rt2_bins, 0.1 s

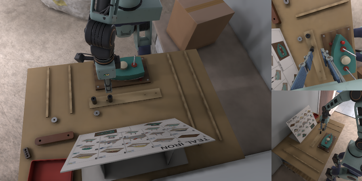R 441 -151 116, -1 0 -100, -100 1 1, 35. Base. Camera 795 -154 747, -43 16 -89, 20 98 7

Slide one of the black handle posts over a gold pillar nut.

0 133 128 121 128 128 128 191 128 128 128
